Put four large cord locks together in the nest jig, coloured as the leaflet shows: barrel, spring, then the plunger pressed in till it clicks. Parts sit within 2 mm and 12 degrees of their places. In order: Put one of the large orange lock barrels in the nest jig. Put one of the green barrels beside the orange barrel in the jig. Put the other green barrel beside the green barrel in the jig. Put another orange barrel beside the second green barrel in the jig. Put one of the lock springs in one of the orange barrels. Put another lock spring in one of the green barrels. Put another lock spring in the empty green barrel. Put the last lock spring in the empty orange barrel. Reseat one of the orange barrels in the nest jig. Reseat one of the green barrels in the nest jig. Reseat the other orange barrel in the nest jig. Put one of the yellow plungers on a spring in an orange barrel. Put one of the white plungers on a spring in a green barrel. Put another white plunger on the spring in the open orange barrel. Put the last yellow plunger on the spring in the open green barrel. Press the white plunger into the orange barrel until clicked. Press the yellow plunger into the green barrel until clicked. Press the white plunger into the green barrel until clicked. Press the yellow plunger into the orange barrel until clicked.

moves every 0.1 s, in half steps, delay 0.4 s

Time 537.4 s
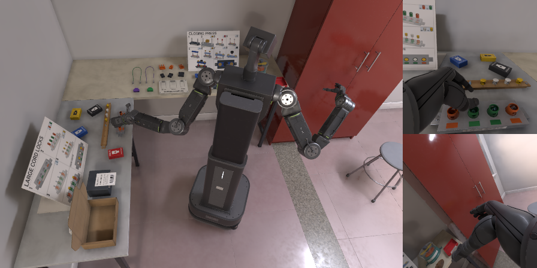C550 R702738543457532584589499546081t513490603i518589604m503590605r489590602l476588586e659774456 L380815532476574563593499538008t512475605i513446606m505463562r492466555l482467549e482772488

L472532496
L488520500
L496512500
hold
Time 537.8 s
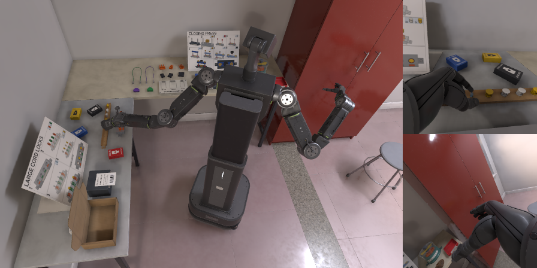C550 R702738543457532584589499546081t513490603i518589604m503590605r489590602l476588586e659774456 L366821531479574564593494537008t512475605i513446606m505464562r492466556l482467550e467765498

hold
hold
hold
hold
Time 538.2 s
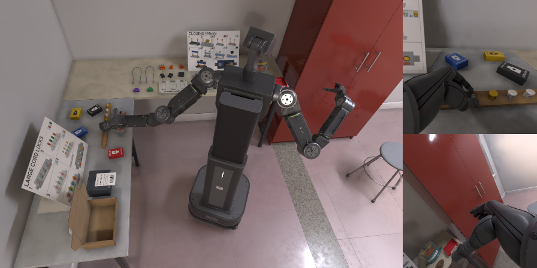C550 R702738543457532584589499546081t513490603i518589604m503590605r489590602l476588586e659774456 L365824531479574563593495537008t512475605i513446606m505464562r492466556l482467550e466766501

L503500501
L503502501
hold
Li499500499
Lt500494500i500506500
hold
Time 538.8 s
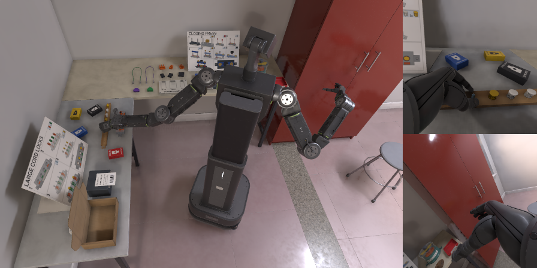C550 R702738543457532584589499546081t513490603i518589604m503590605r489590602l476588586e659774456 L365824531478574563593495538008t512475605i513446606m505464562r492466556l482467550e466766502

hold
Lt501495499i501505499l500500499
Lt500499500i500502500
hold
Li500501500
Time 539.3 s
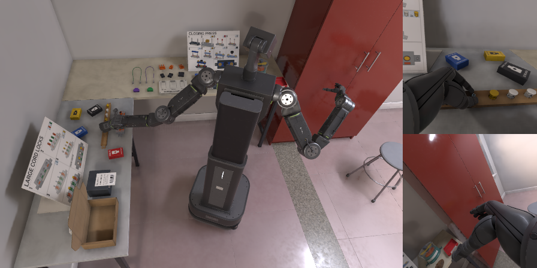C550 R702738543457532584589499546081t513490603i518589604m503590605r489590602l476588586e659774456 L365824531478574563593495538002t513471605i513450606m505464562r492466556l482467550e466766501

Li500501499l501500500
Lt500499499
Lt500498499i500502499
hold
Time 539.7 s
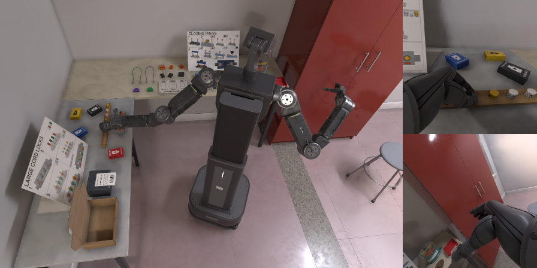C550 R702738543457532584589499546081t513490603i518589604m503590605r489590602l476588586e659774456 L365824531478574563593495538000t513470605i513452606m505464562r492467555l482467550e466766501

hold
L501498502
L501494502
L501488502
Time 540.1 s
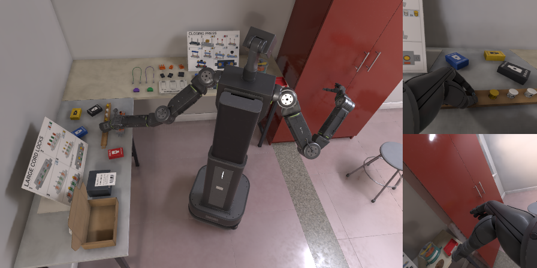C550 R702738543457532584589499546081t513490603i518589604m503590605r489590602l476588586e659774456 L365824531478574563593495538000t513470604i513452605m505463562r492467555l482467550e466766501

L503482501
L511476498
L524468492t500498499
L554462485499500503500
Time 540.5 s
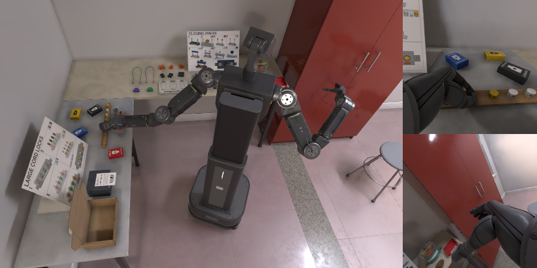C550 R702738543457532584589499546081t513490603i518589604m503590605r489590602l476588586e659774456 L365824531478574563593495538000t513470604i513452605m505463562r492467555l482467550e466766501

L583458474499500506500t500497500
L607462468500500507500
L614468466500502507500t501497499i501504498
L594484474499502506500t501496498i501506498m500500498r500500498l500500498
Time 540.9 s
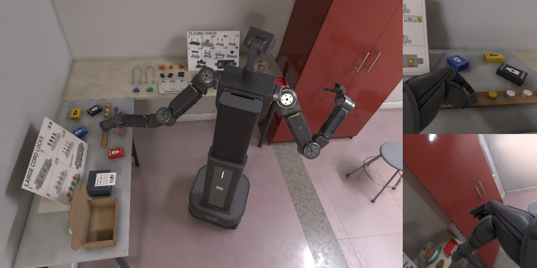C550 R702738543457532584589499546081t513490603i518589604m503590605r489590602l476588586e659774456 L368819530478575563592495538000t512469604i513452605m505463562r492467555l482467550e469765494

L568500484t501497499i501504499m500500497
L536508494t500496499r500500497
L516510499t500495499i500504499m500500497l500499498
L506506501t500494498i500505498m500500497r500500498
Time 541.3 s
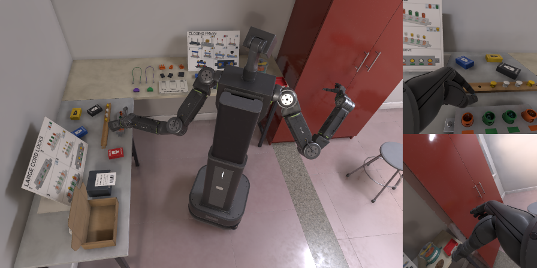C550 R702738543457532584589499546081t513490603i518589604m503590605r489590602l476588586e659774456 L385814524475575562592499538000t513469604i514453605m505463562r492467555l482467549e487768480

Lr500499498
Lt501496499i501504499m500500498l500500499
Li501505499
Lt501495499r500499499
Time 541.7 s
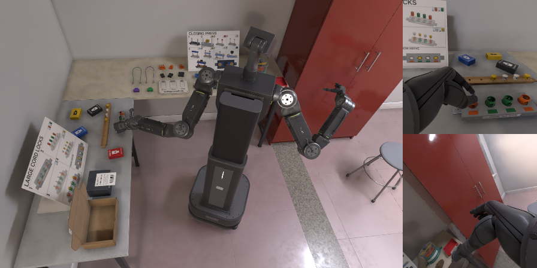C550 R702738543457532584589499546081t513490603i518589604m503590605r489590602l476588586e659774456 L390815523475575562593500537000t512469604i513453605m505463558r492467552l482467547e491770479

hold
Lt500496499i500504499
Lt500497499i500503499m500500501
Lt500498499i500502499r500500501l500500501
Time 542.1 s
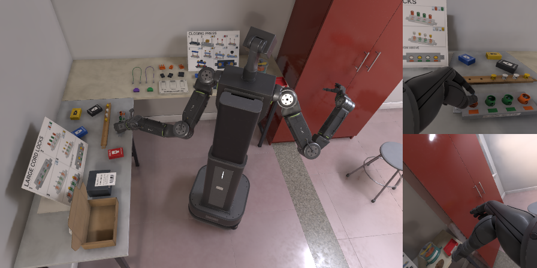C550 R702738543457532584589499546081t513490603i518589604m503590605r489590602l476588586e659774456 L390815523475574562593500537000t513469604i514453606m505463557r492466551l482467546e492770478

Lm500500502r500501502
L499504503t501499500i500501500m500500502l501500502
L498508504m500500502r500501502
L498512504t501497499i501503499r500500501
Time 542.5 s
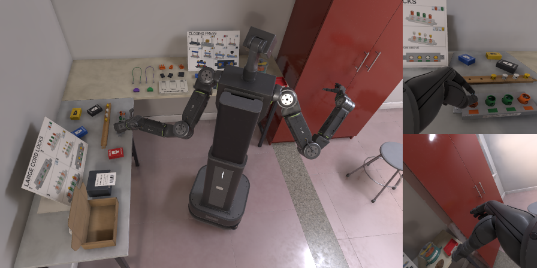C550 R702738543457532584589499546081t513490603i518589604m503590605r489590602l476588586e659774456 L390815523475574562593500537000t512469604i513453606m505463557r492465550l482467546e492770478

L498510504
Lt500497499
Li500502500
L499502503t500499500i500501500
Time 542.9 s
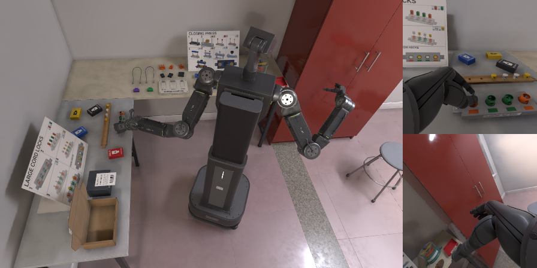C550 R702738543457532584589499546081t513490603i518589604m503590605r489590602l476588586e659774456 L390816523475574562593500537000t513470605i513452606m505463559r492466553l482467548e491770479

Lt501500500i500501500
L501502502t500501500i500499499
L501502502t500502500i500498500
Lt500502500i500497500
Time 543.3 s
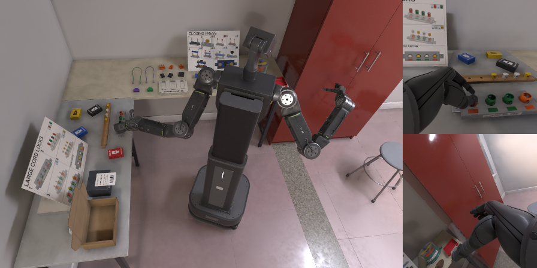C550 R702738543457532584589499546081t513490603i518589604m503590605r489590602l476588586e659774456 L389817523475574562593500537000t513469604i514452606m505463560r492466553l483467548e491770479

Lt500503500i500497500
Lt500508500i499491500m500500501r500500501l500500501
Lt500510500i499489500m500500502r500500502
Li499491500l500500501
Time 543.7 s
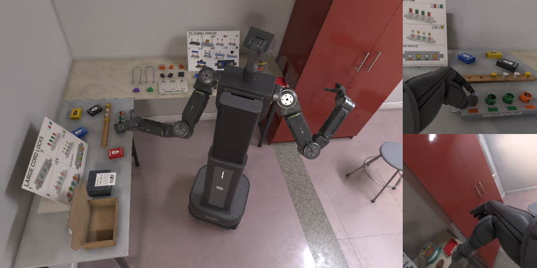C550 R702738543457532584589499546081t513490603i518589604m503590605r489590602l476588586e659774456 L390817523475574562593500537002t513471604i514451606m505463560r492466553l483467548e491770479

Ll500500501
Lm500500501r500500501
hold
hold
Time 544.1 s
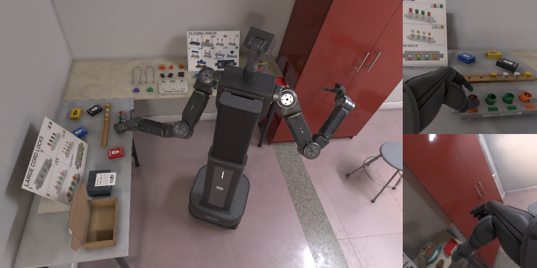C550 R702738543457532584589499546081t513490603i518589604m503590605r489590602l476588586e659774456 L390817523475574562593500537014t513479605i513442606m505463561r492466554l482467549e491770479

hold
L498494501500502500500
L498490501500504500500
L498484501497510499500l500501501
L501486502497514499500e486472485
L499504503497522499500e479472489
L498526501497526499500e474478500
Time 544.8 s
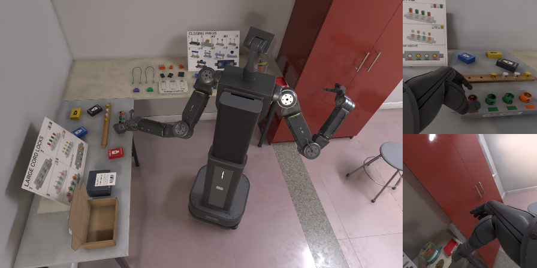C550 R702738543457532584589499546081t513490603i518589604m503590605r489590602l476588586e659774456 L390817523475574562593500537018t513482605i513439606m505463562r492466555l482467549e491770479

L498534501497524499500e475488506
L497528499497516499500e485498510
L500518500497508499500
L500512500
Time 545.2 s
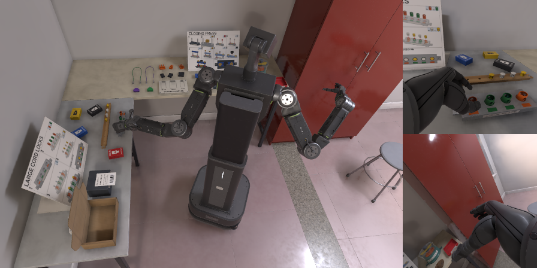C550 R702738543457532584589499546081t513490603i518589604m503590605r489590602l476588586e659774456 L390816523481575563596500528018t513482605i513439606m505463562r492466555l482468550e488765477

hold
hold
hold
hold
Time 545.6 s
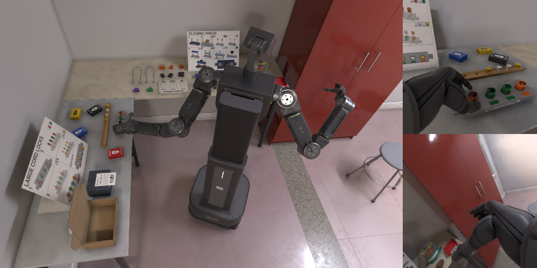C550 R702738543457532584589499546081t513490603i518589604m503590605r489590602l476588586e659774456 L390821523487576564598500520018t513482605i513439606m505463562r492466555l482468550e486765478

hold
L499502503
L499506503498502501500t500497500i500503500
Lt500495500i500505500
Lt500495500i500506500
L501502502500500500500t500495500i500506500
Lt499496500i500506500
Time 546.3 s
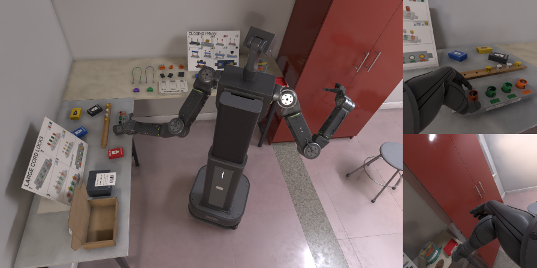C550 R702738543457532584589499546081t513490603i518589604m503590605r489590602l476588586e659774456 L389821523488576563598500519018t513482605i513439606m505463562r492466555l482468550e486765479

Lt499496500i500506500
Lt499496500i500506500
Lt499495500i501507500
Lt499495500i500501499
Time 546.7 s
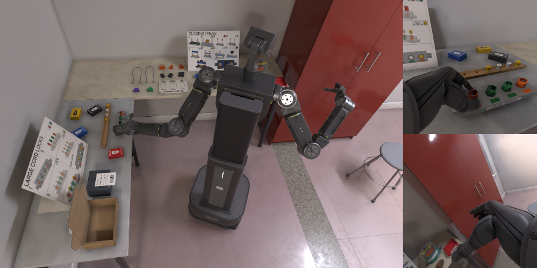C550 R702738543457532584589499546081t513490603i518589604m503590605r489590602l476588586e659774456 L389822523488577563598500519010t513477605i513446606m505463562r492466555l482468550e485766479

Lt500496499i501506498l500500499
L499502503t500492497i502510496m500500498r500500498l500500498
Lt500491496i502512496m500500497l501500498
Lt500491497r500500497l501499498
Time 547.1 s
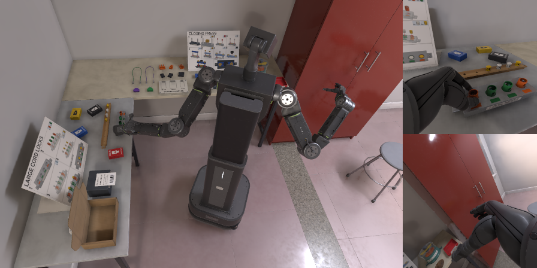C550 R702738543457532584589499546081t513490603i518589604m503590605r489590602l476588586e659774456 L389822523488577563598500519005t513474605i513450607m505463562r492466555l482468550e485766479

Lt500492498i501509498m500500497l501499498
Lt500491498r500500498
Li501509497m500500497r500500498l500500498
Lr500500498l500500498
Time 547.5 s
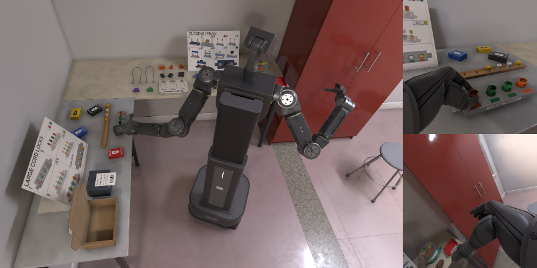C550 R702738543457532584589499546081t513490603i518589604m503590605r489590602l476588586e659774456 L389822523488577563598500519002t513473604i514452605m505463560r492466553l483467548e485766479

Lt501491497m500500497r500500498
hold
Lm500500498r500500498l500500498
hold
Lm500499498r500499498l500499498
hold
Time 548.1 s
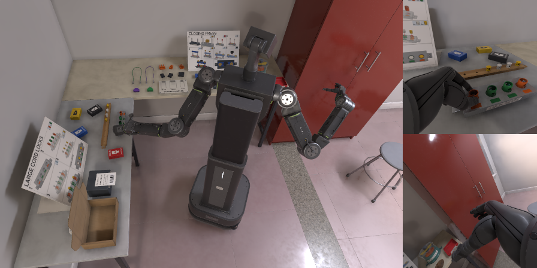C550 R702738543457532584589499546081t513490603i518589604m503590605r489590602l476588586e659774456 L389822523488577563598500519002t513473604i513452606m505463555r492466550l482467545e485766479

L501498502
L501492502
L501482502r499499499l500499500
L501470502t501493498i501506498
L498466501502500492500t501495499i500504499m500501502r499499501l500500501e500496496
L497470502502500477500m500501503r500500502l500501502e489496505
L496480500505500464500i501505499e475498516
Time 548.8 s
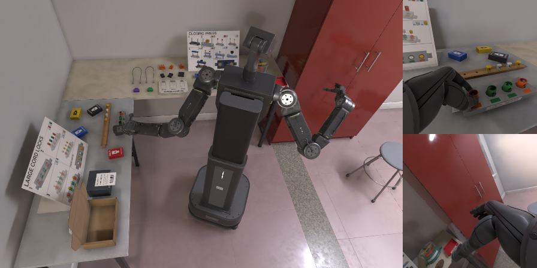C550 R702738543457532584589499546081t513490603i518589604m503590605r489590602l476588586e659774456 L389822523488577563598500519003t513473604i513452606m505462553r492465548l482466543e485765479

L494490501505500455500m500500502r500501502l500501502e462496526
L494496501505500452500e455496533
L494500501505500452500e449494539
L494500501505500452500e445492544
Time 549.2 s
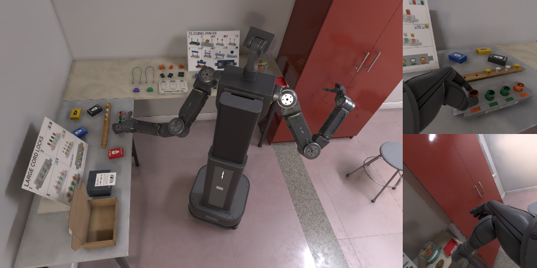C550 R702738543457532584589499546081t513490603i518589604m503590605r489590602l476588586e659774456 L389816523493577564598494519003t513473604i513451606m505463555r491464549l482466544e484764479

L497500502505500452500
L498500504505500459500t502493498i501507498
Lt502492498r500500499
Lt501494498i500505498
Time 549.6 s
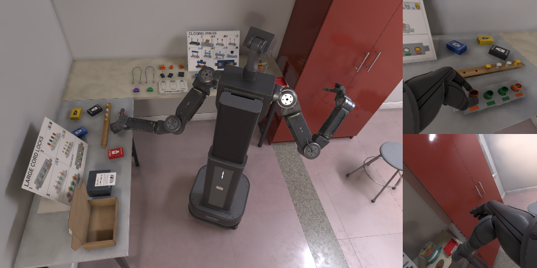C550 R702738543457532584589499546081t513490603i518589604m503590605r489590602l476588586e659774456 L389816523513574566593467518003t513473605i514451606m505463556r491465550l482466546e477763484

hold
Lr500500501l501500500
hold
hold
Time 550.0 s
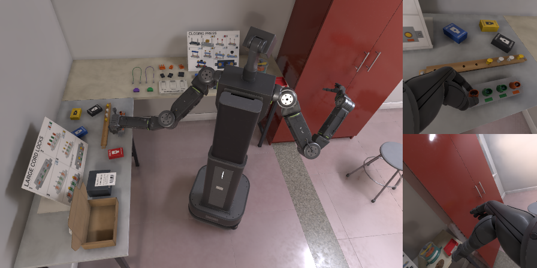C550 R702738543457532584589499546081t513490603i518589604m503590605r489590602l476588586e659774456 L389816523527568568584449517003t514473605i514452606m505463556r491465550l482466546e470761489

L499500503496502505500
L500500504493502511500
L503500505487502520500
L505500504485502528500
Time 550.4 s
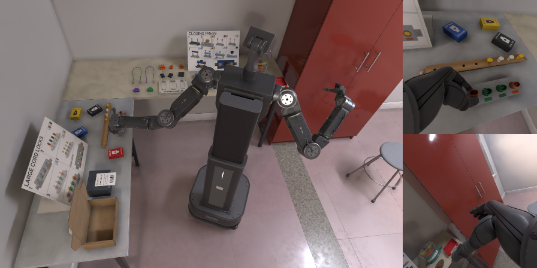C550 R702738543457532584589499546081t513490603i518589604m503590605r489590602l476588586e659774456 L389816523528567568583448517003t514473604i513452606m505463556r491465551l482466546e470761489

L505502504482502535500e545530481
L505502504481504538500e549540488
L504502507481504541500
L504502507481504541500
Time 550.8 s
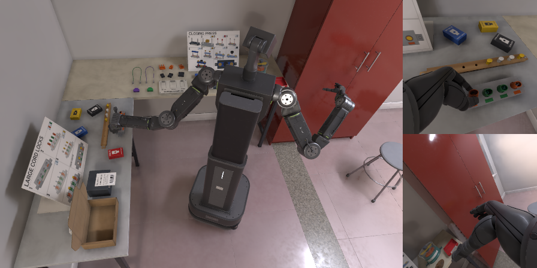C550 R702738543457532584589499546081t513490603i518589604m503590605r489590602l476588586e659774456 L389816523522574564588457519003t514473604i513452606m505463557r491465551l482466546e473762487

L506504506481502541500
L505504504481502538500
L505502504486502530500
L502502503489502521500
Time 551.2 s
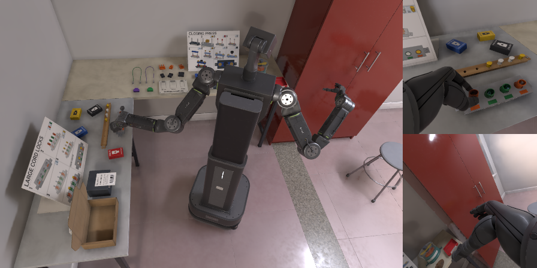C550 R702738543457532584589499546081t513490603i518589604m503590605r489590602l476588586e659774456 L389817523506584554596479521003t514473604i513452606m505463557r491465551l482466546e481768484

hold
L499502503496500505500
L499502503
hold
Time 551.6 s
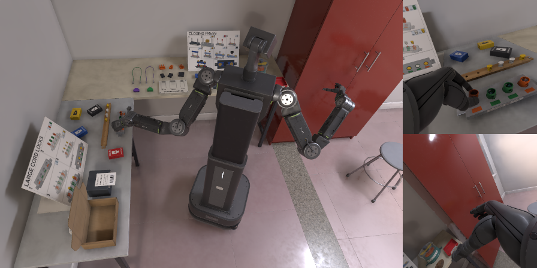C550 R702738543457532584589499546081t513490603i518589604m503590605r489590602l476588586e659774456 L389817524491588547598499520003t514473604i513452606m505463557r491465551l482466546e487771483

L501500502
hold
hold
L501504502501508502500
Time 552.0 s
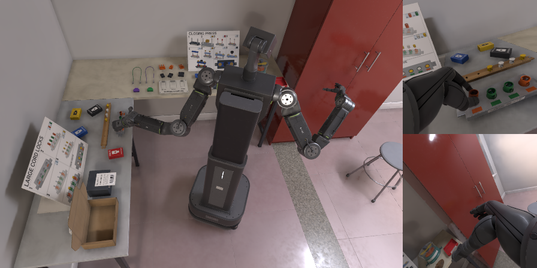C550 R702738543457532584589499546081t513490603i518589604m503590605r489590602l476588586e659774456 L389818524489589545598502520003t514473604i513452606m505463557r491465551l482466546e487772484

L499508503504514502500
L499510503504514502500
L499508503
L500506504504504502500
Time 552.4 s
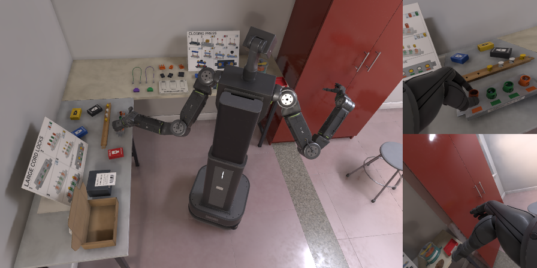C550 R702738543457532584589499546081t513490603i518589604m503590605r489590602l476588586e659774456 L389818524489588545598502520003t514473604i513452606m505463557r491465551l482466546e487772484

L500504504508502502500
L501504502521500503500
L502504496531500504500
L501508490534500505500
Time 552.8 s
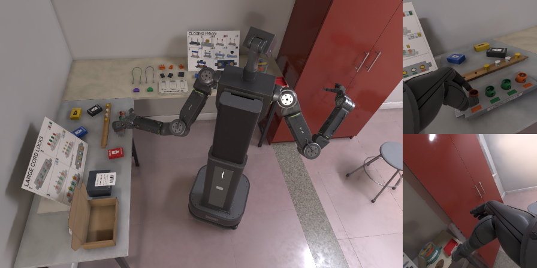C550 R702738543457532584589499546081t513490603i518589604m503590605r489590602l476588586e659774456 L389819524491587548599503514003t514473604i513452606m505463557r491465551l482466546e486771483

L501510487532500506500
L501512490
L501510494511498503500
hold
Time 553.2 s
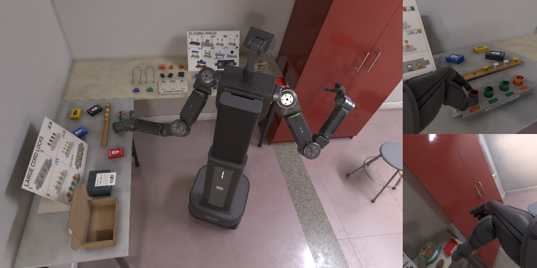C550 R702738543457532584589499546081t513490603i518589604m503590605r489590602l476588586e659774456 L389820524490580560599503513003t513473604i513451606m505463557r491465551l482466546e488772483

L501504502
hold
hold
hold
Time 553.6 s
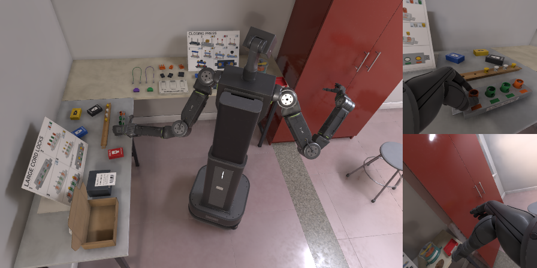C550 R702738543457532584589499546081t513490603i518589604m503590605r489590602l476588586e659774456 L389821523488573567599503514003t514473604i513451606m505463557r491465551l482466546e489774484

Lt500496499i501504499
L500502500t500499500i500501500
Lt500501500i500499500
Lt500501500i500499500
L499500503t500502500i500498500
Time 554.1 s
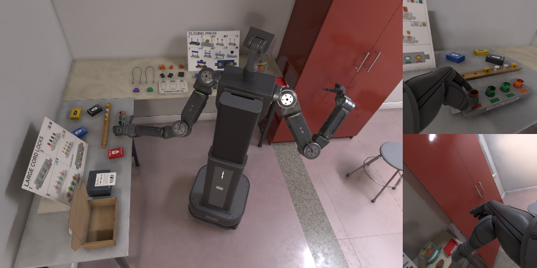C550 R702738543457532584589499546081t513490603i518589604m503590605r489590602l476588586e659774456 L389821523488573567599503514003t514473604i513451606m505463557r491465551l482466546e489774484

Lt500502500i499497500
Lt500506500i499492500m500500501r500500501l500500501
Lt500509500i500489499m500501503r500500502
Lt500506500i500491499r500501503l500501502
